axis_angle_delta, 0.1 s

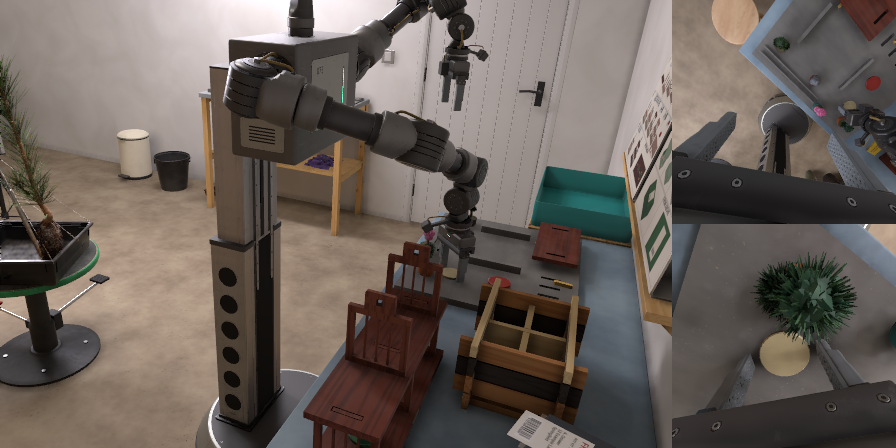R 475 82 32, 0 1 -100, -70 71 0, 74. L 360 359 424, 0 0 -100, 50 -87 0, 110. Base. Camera 695 -1258 732, -36 84 -40, 91 40 4

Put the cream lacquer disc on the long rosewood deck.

right position: 0.0 0.0 0.0; gripper: 3.4
left position: 0.0 0.0 0.0
